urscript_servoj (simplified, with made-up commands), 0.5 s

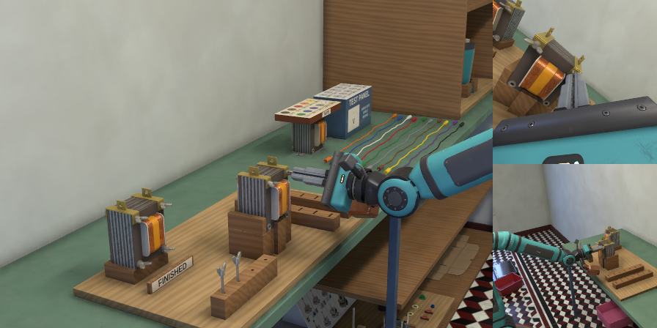R joints -10 -8 130 2 -33 124, 729 107 182, 99 15 1, 8 -58 81, 2. Base. Camera -61 1214 653, 61 -73 -31, -77 -64 -3
servoj([-0.1659, -0.1391, 2.2687, 0.0376, -0.5677, 2.1581])
rq_move(250)
set_base([0.000, 0.000, 0.0000])

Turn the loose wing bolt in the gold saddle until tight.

servoj([-0.1622, -0.1388, 2.2688, 0.0171, -0.5672, 2.9518])
rq_move(176)
set_base([0.000, 0.000, 0.0001])
